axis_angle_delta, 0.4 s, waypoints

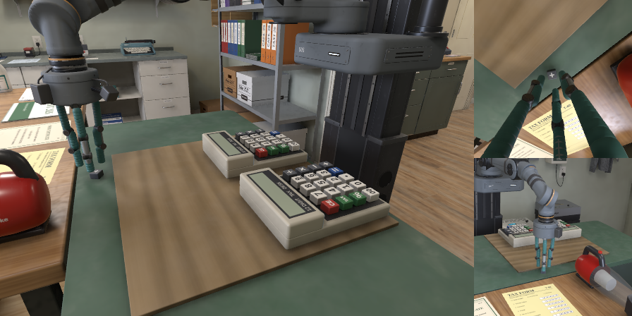R 729 2 41, 2 1 -100, -1 100 1, 37. Camera 663 676 328, -37 -83 -43, -91 41 0

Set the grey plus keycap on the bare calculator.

position: 0.3 -0.1 -1.6; rotation: -0.62 -0.62 -0.48 0.7
